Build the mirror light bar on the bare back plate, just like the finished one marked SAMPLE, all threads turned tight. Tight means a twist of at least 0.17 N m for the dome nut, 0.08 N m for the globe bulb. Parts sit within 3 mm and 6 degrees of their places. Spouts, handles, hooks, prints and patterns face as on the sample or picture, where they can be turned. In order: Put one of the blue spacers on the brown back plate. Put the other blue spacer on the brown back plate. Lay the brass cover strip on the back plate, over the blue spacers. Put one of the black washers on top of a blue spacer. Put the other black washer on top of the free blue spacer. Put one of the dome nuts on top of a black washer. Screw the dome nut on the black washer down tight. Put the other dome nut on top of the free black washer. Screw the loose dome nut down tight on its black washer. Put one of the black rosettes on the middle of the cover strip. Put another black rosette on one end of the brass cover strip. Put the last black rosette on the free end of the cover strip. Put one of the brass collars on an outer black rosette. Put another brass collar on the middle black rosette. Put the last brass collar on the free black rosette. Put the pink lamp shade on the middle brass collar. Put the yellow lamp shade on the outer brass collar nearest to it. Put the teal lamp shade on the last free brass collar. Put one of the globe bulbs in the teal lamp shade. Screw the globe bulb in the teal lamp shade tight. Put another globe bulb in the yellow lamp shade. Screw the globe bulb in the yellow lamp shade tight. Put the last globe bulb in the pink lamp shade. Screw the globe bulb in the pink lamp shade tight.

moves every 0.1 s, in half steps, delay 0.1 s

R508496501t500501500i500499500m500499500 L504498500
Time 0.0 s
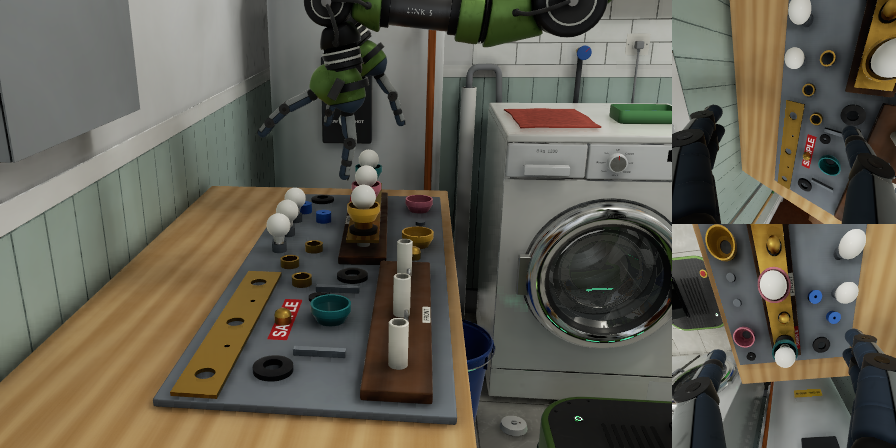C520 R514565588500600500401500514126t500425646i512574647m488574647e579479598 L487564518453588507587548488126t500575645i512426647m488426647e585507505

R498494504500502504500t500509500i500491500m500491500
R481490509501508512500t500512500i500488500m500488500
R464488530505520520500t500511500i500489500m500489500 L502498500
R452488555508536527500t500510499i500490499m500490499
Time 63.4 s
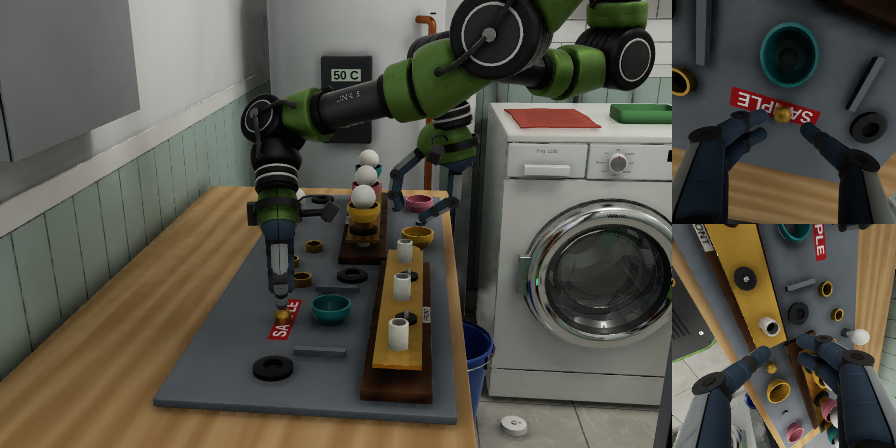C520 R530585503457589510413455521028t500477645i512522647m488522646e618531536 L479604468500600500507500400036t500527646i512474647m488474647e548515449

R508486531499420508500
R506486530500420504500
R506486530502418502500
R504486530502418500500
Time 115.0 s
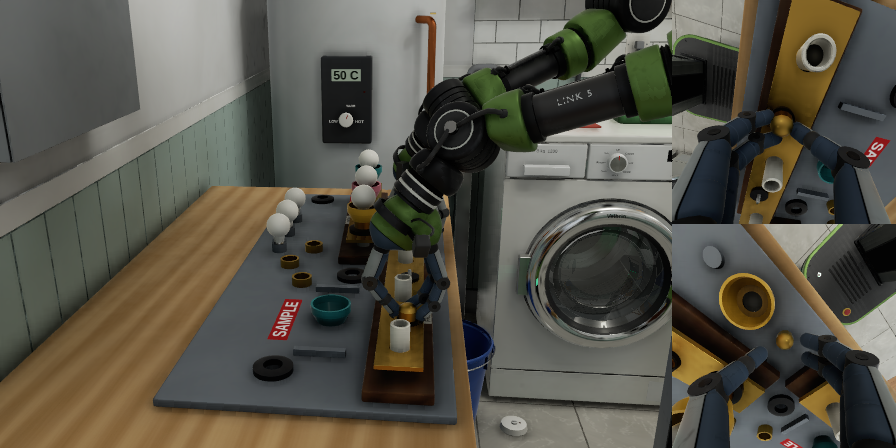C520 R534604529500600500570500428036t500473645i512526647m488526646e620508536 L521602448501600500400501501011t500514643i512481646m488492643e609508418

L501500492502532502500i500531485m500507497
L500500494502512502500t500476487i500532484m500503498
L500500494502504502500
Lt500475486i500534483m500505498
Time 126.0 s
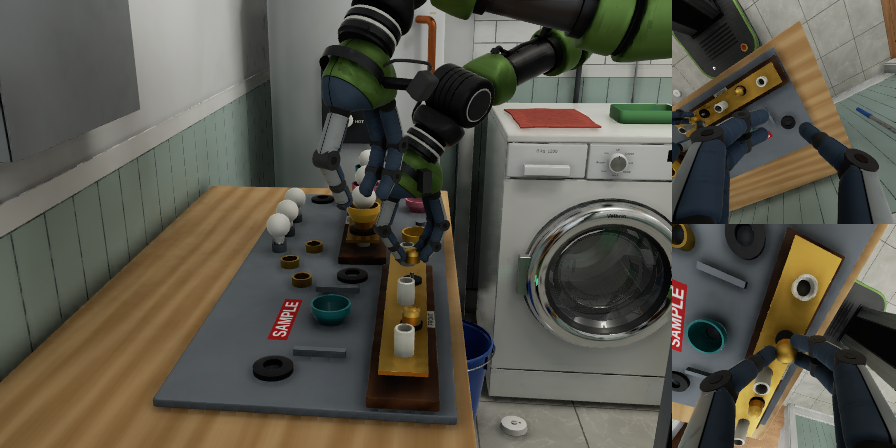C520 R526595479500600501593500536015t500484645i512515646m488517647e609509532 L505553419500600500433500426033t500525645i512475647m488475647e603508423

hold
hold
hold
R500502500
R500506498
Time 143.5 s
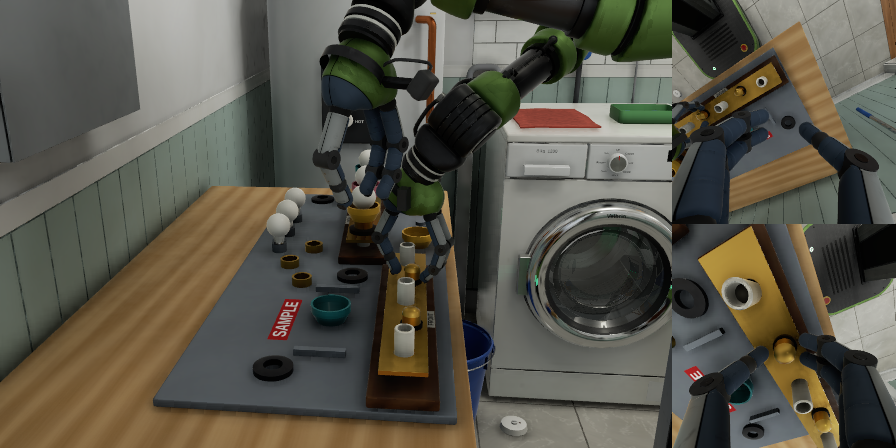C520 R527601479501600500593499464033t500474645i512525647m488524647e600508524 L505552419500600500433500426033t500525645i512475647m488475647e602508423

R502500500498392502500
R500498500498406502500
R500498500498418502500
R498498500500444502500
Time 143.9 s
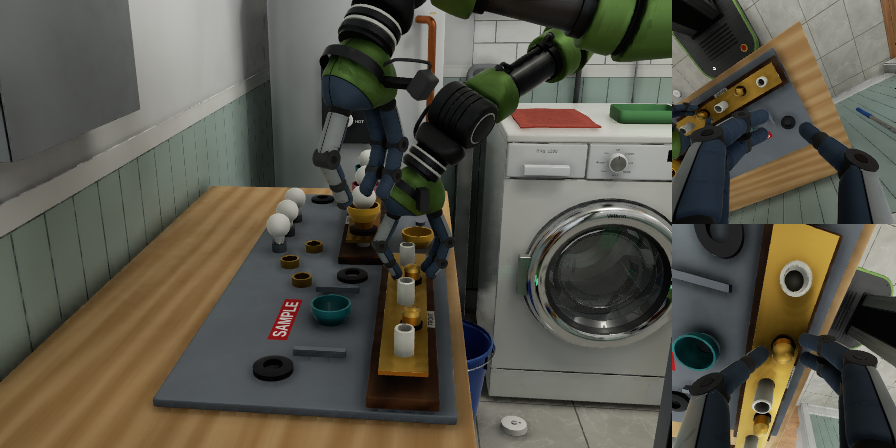C520 R527601479501600500596499528033t500474645i512525647m488524647e607509530 L505552419500600500433500426033t500525645i512475647m488475647e602508423

hold
hold
hold
hold
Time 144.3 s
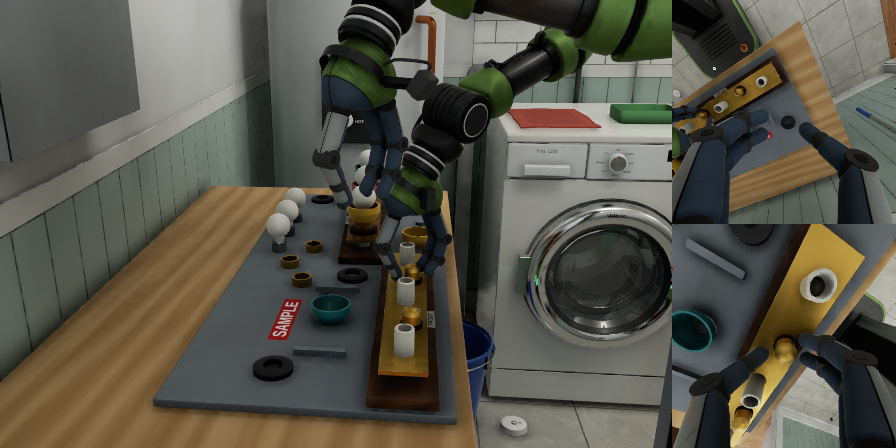C520 R527601479500600500589500545033t500474645i512525647m488524647e607509531 L505552419500600500433500426033t500525645i512475647m488475647e602508423

hold
hold
R504498502
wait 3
Rt500505500i500495500m500495500
hold
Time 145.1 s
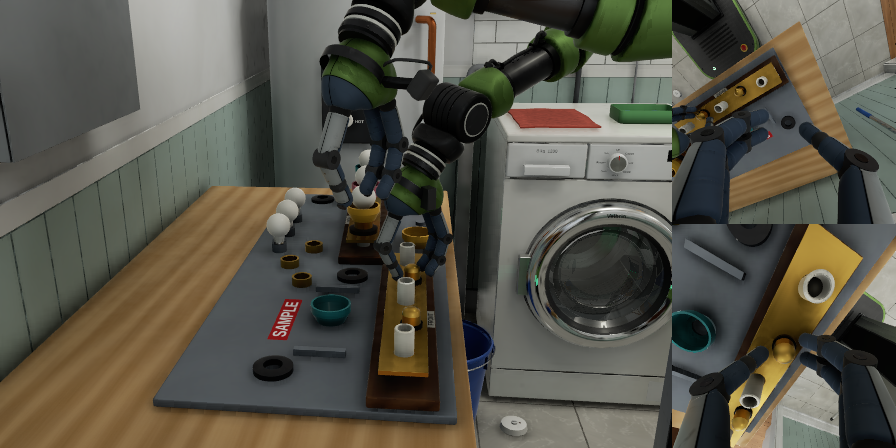C520 R527600479500600500589500545033t500475645i512525647m488524647e608509531 L505552419500600500433500426033t500525645i512475647m488475647e602508423

Rt500505500i500495500m500495500
Rt500505500i500495500m500495500
Rt500505500i500495500m500495500
Rt500500499i500495500m500495500
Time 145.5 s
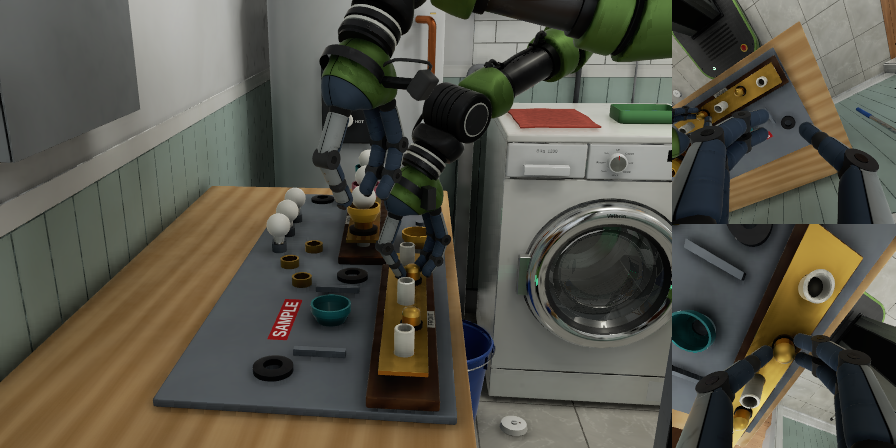C520 R527600479500600500589500545021t500480646i512518647m488518647e608509531 L505552419500600500433500426033t500525645i512475647m488475647e602508423

Rt500499500i500495500m500495500
Rt500502500i500499500m500499500
Rt500507499i500498499m500498499
Rt500512497i500495498m500495498
Rt500513495i500492497m500493497
Rm500492497
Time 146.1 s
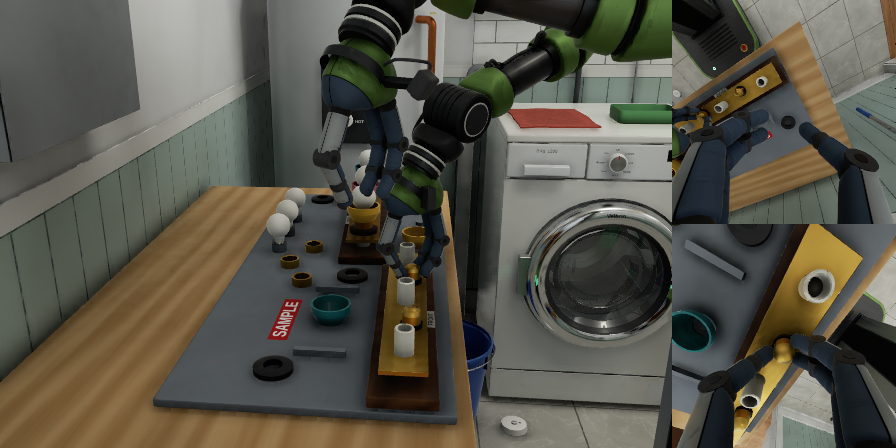C520 R527600479500600500589500545017t500481646i512515647m488516647e608509531 L505552419500600500433500426033t500525645i512475647m488475647e602508423

R504500502500512500500t500512495i500492497m500491497
R504500502500540500500
R504500502500568500500
R502498500500588500500
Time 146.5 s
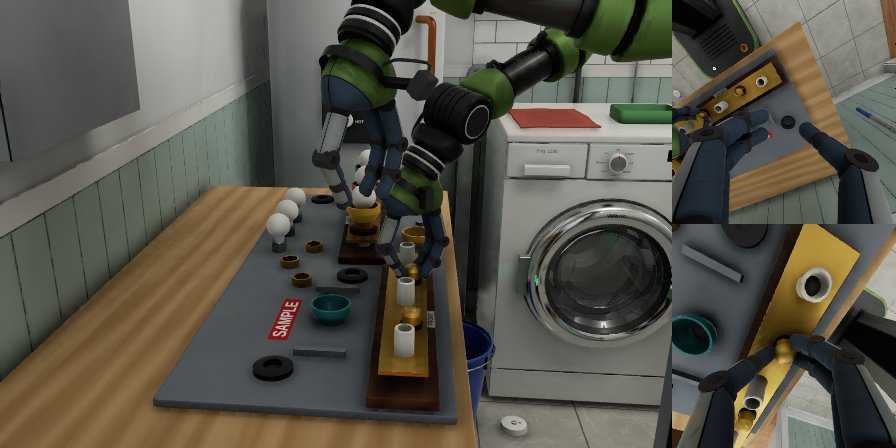C520 R527601479500600500593500537015t500482645i512514646m488515647e607509531 L505552419500600500433500426033t500525645i512475647m488475647e602508423

R500498502500600502500
R500498502500612502500
R502498502500620502500
R502498502502626500500
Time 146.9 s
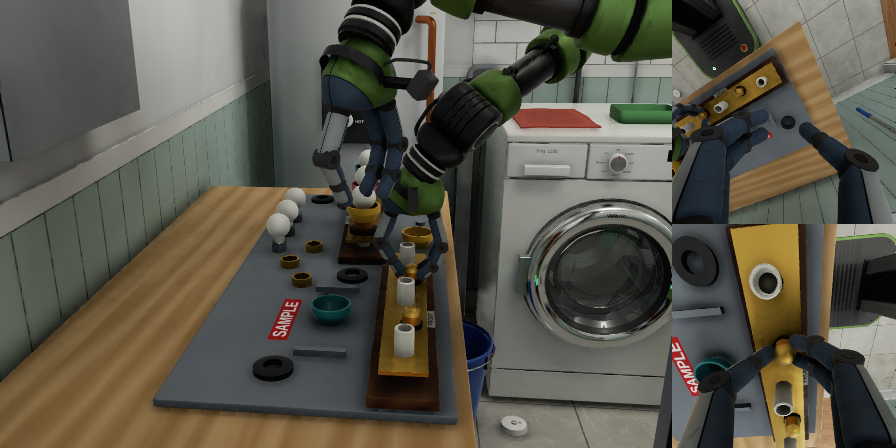C520 R527601479501600499598499479015t500482645i512514646m488515647e603508527 L505552419500600500433500426033t500525645i512475647m488475647e602508423

R502498502502626500500
R502498502502626500500
R502498502502626500500
R502498502500626500500
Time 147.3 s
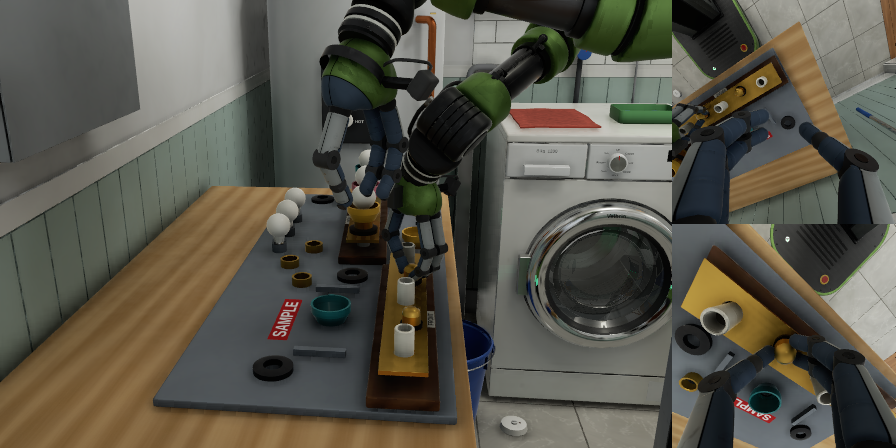C520 R527601479500600499554499416015t500483645i512514646m488515647e593506517 L505553419500600500433500426033t500525645i512475647m488475647e602508423

R502498502500626498500
R502498502500626498500
R502498500500626498500
R502498500500626498500
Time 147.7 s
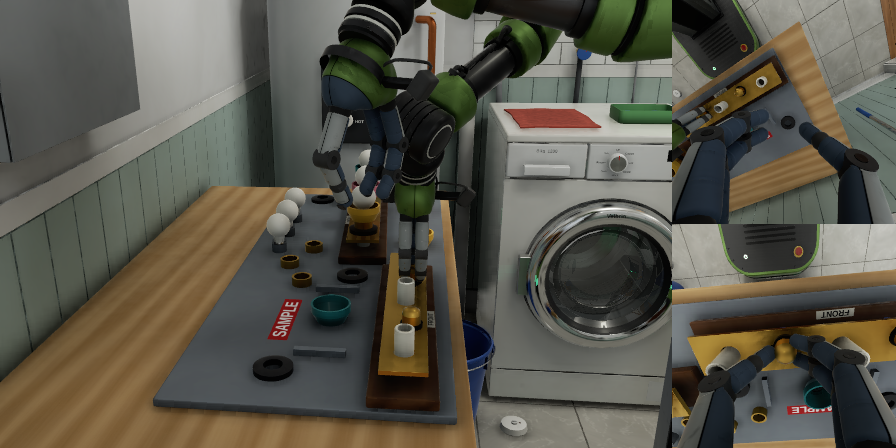C520 R527601479500600499478499402015t500483645i512515646m488516647e582501509 L505552419500600500433500426033t500525645i512475647m488475647e602508423

R502498502500626498500
R502498502500626500500
R502498500500626500500
R502498500498626500500
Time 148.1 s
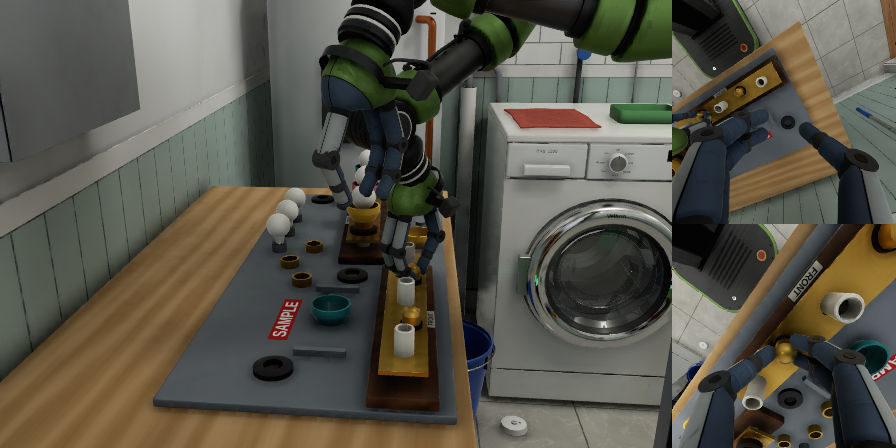C520 R528601479500600500415500447015t500483645i512515646m488515647e574498509 L505553419500600500433500426033t500525645i512475647m488475647e603508423

R502500502498626500500
R502500502498626500500
R502500502498626500500
R502498502498626500500
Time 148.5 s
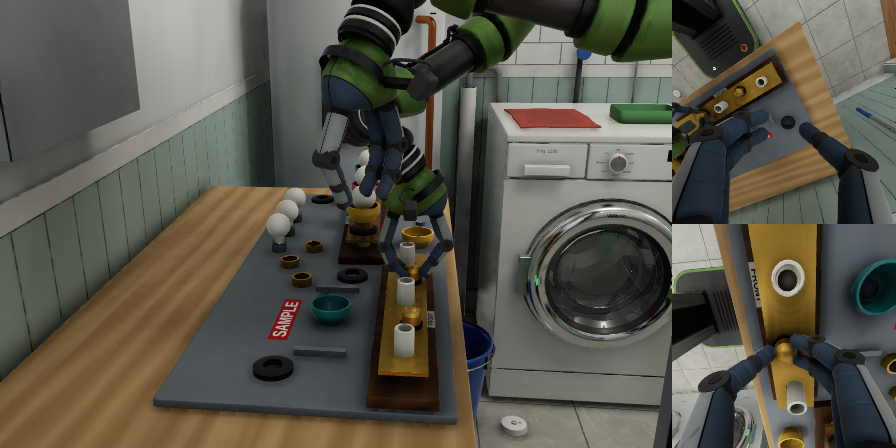C520 R528601479500600501402500522015t500483645i512515646m488515647e577501516 L505553419500600500433500426033t500525645i512475647m488475647e603508423

R502500502498628502500
R502500502498628502500
R502500502498628502500t500510497m500490496
R502498502498626502500
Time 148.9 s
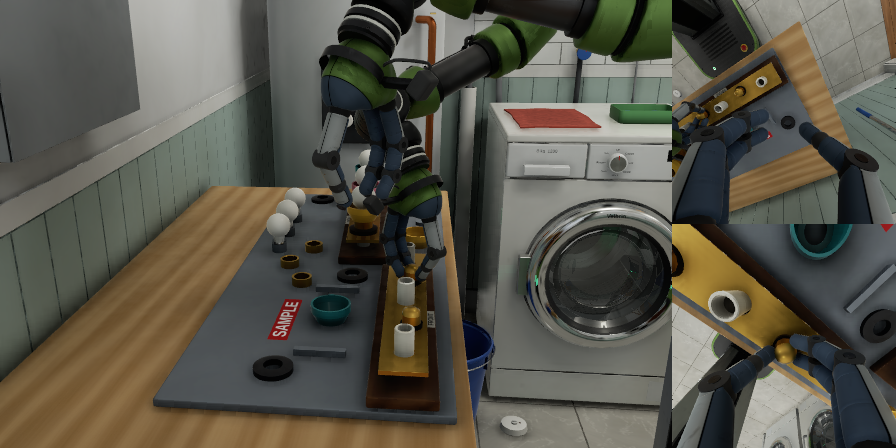C520 R527601479500600501447500585015t500483645i512515646m488515647e588506523 L505553419500600500433500426033t500525645i512475647m488475647e603508423

R502500502498626502500
R502500502500622502500
R502500502500616502500
R502498502500604504500
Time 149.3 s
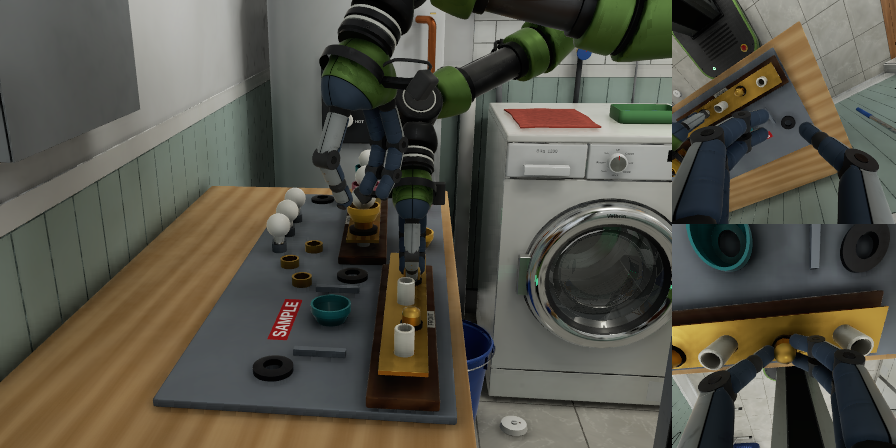C520 R527601479502600501522499598015t500482645i512514646m488515646e601508529 L505552419500600500433500426033t500525645i512475647m488475647e602508423

R502498502500592504500
R502498502500574504500
R502498500498544504500
hold
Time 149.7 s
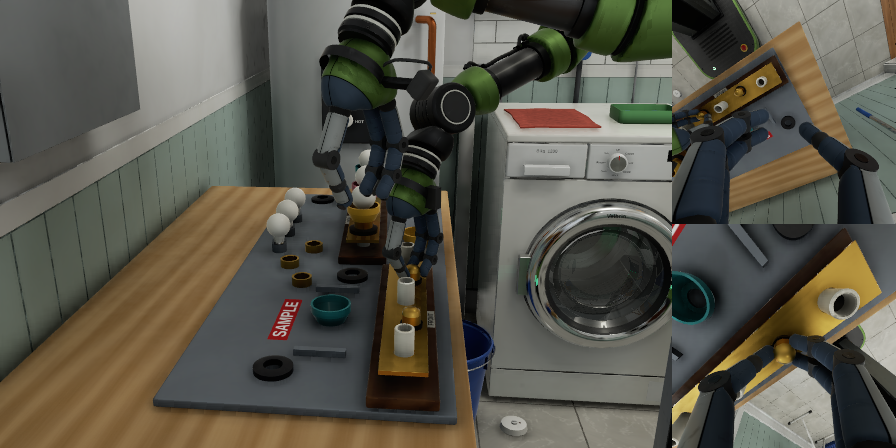C520 R527601479502600500572499569015t500482645i512514646m488515646e607509531 L505553419500600500433500426033t500525645i512475647m488475647e602508423

hold
hold
R502498500502500502500
hold
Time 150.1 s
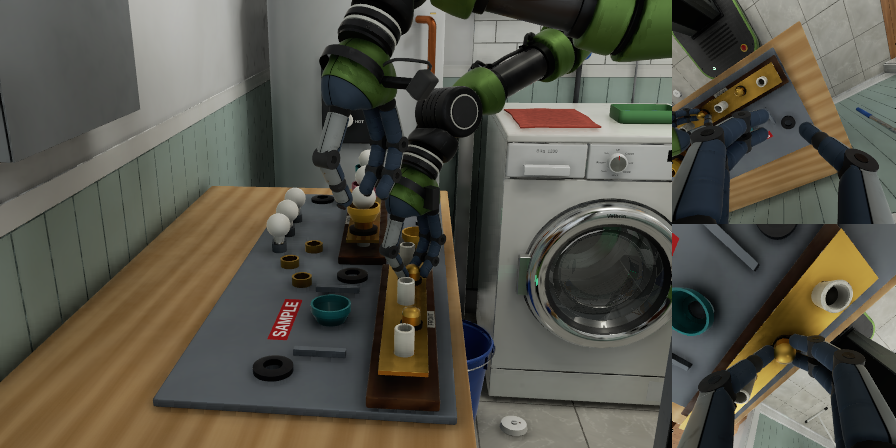C520 R527601479501600499578500563015t500482645i512514646m488515646e607509531 L505552419500600500433500426033t500525645i512475647m488475647e602508423

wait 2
Rt500507498i500496499m500495498
Rt500501500i500499500m500499500
Rt500499500i500501500m500501500
R502498500500494502500t500497500i500502500m500502500
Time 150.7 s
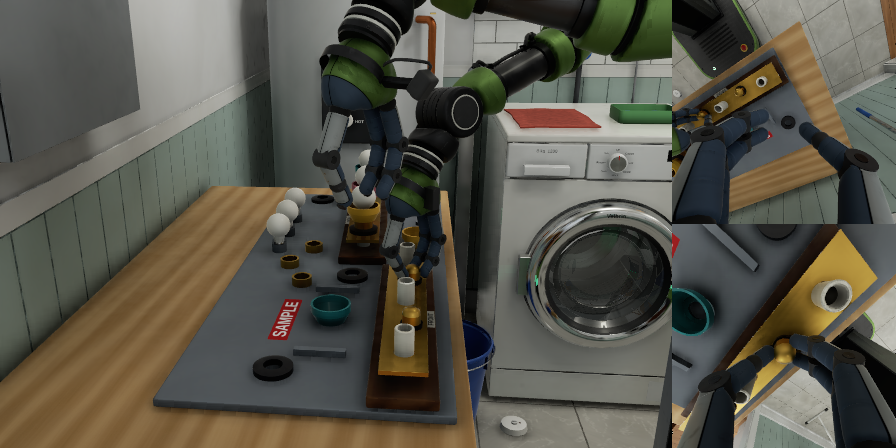C520 R527601479500600500578500563017t500481646i512515647m488516647e607509531 L505552419500600500433500426033t500525645i512475647m488475647e602508423

R502500500500470500500t500497500i500504500m500504500
R502500500500444500500t500494500i500507500m500507500
R500500500500420500500t500493500i500508500m500507500
R500498500498404502500t500496500
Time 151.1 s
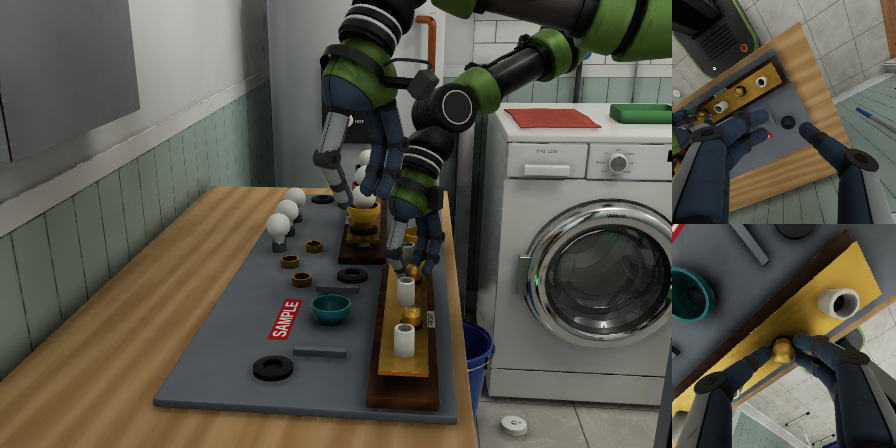C520 R527601479501600501562499578027t500476646i512520647m488520647e607509531 L505552419500600500433500426033t500525645i512475647m488475647e602508423

R500496498498392502500t500499500
R500498498498382502500
R500496498498378500500
R500498500498374500500
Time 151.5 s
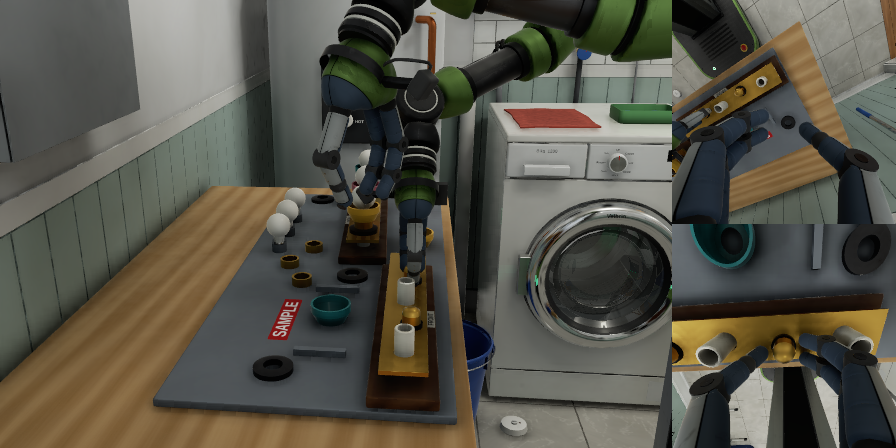C520 R527601479500600500499500600033t500474646i512525647m488524647e600508528 L505552419500600500433500426033t500525645i512475647m488475647e602508423

R502498500500374500500
R502498502500374500500
R504498502502374500500
R504498502502374500500
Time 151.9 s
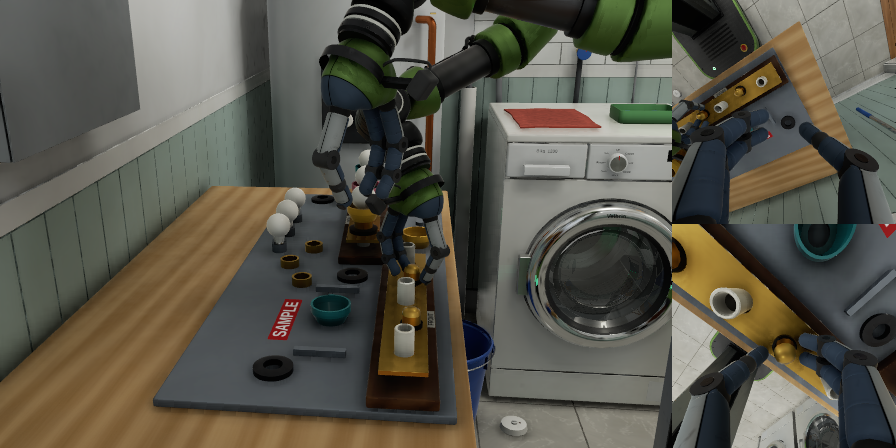C520 R527601479499600499429500570033t500474646i512525647m488524647e587505523 L505552419500600500433500426033t500525645i512475647m488475647e602508423

R504498502502374498500
R502498502502374498500
R502498502502376498500
R502498502500376500500
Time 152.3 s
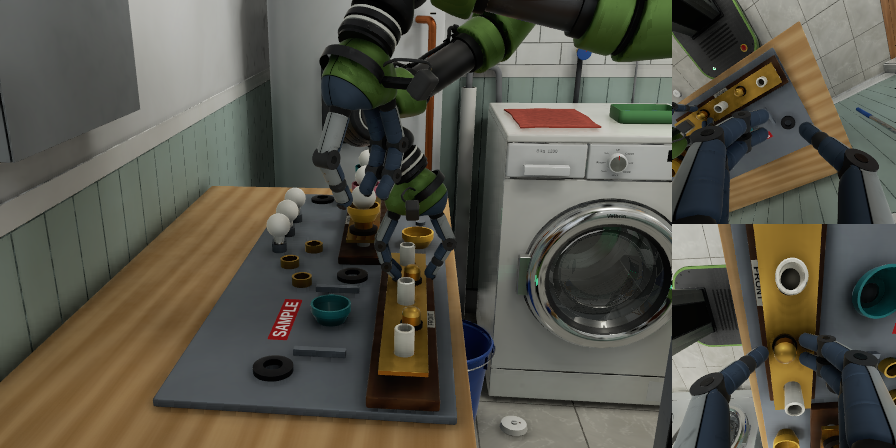C520 R527601479499600500400499498033t500474646i512525647m488524647e576500515 L505552419500600500433500426033t500525645i512475647m488475647e603508423

R502498502500376500500
R502498502500374500500
R502498500502374500500
R502498500502374500500
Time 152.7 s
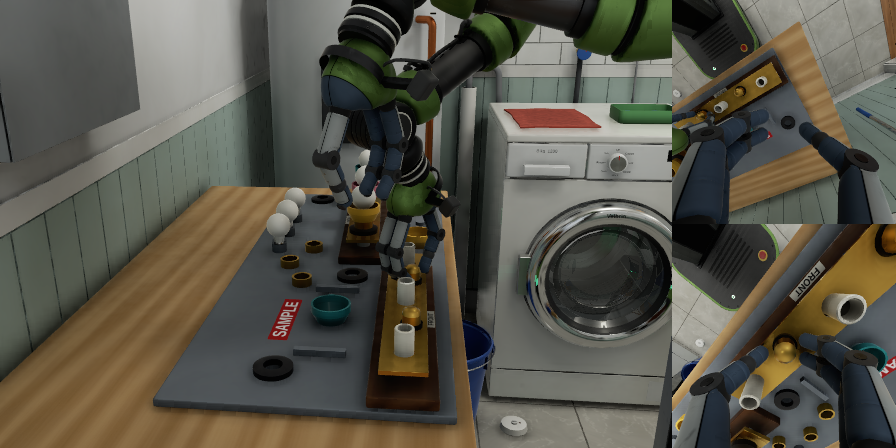C520 R527601479500600499431499428033t500474646i512525647m488524647e574498509 L505553419500600500433500426033t500525645i512475647m488475647e603508423

R502498502502374502500
R502498502500376502500
R502498502500376502500
R502498502500376502500
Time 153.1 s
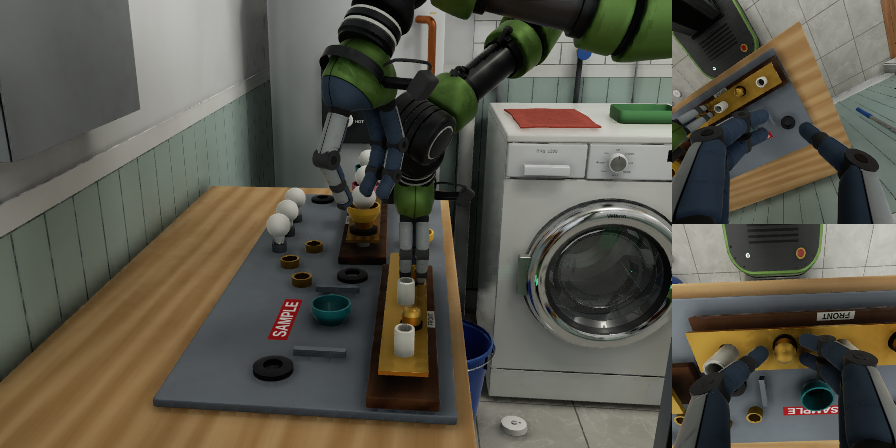C520 R527601479500600499502499400033t500474646i512525647m488524647e583502510 L505553419500600500433500426033t500525645i512475647m488475647e603508423

R502500502502374502500
R502500502502374502500
R502500500500374502500
R502498500500376500500
